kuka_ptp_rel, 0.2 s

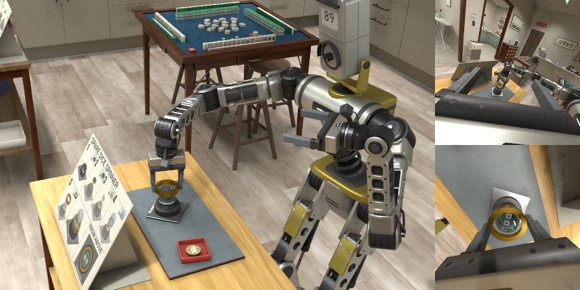R joints 75 36 -71 73 -105 95 -34, 543 -233 108, 0 0 -100, 93 -37 0, 74. L joints 48 32 13 122 -83 84 3, 399 171 467, 44 -90 -7, -89 -44 13, 110. Torso joints 401. Base. Camera 1347 1124 1155, -52 -70 -49, -81 58 3

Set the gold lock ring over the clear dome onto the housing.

R: PTP_REL {A1 -1.81, A2 -0.02, A3 -0.46, A4 -0.60, A5 -0.62, A6 -2.42, A7 -1.01}
R: GRIP(67.1)
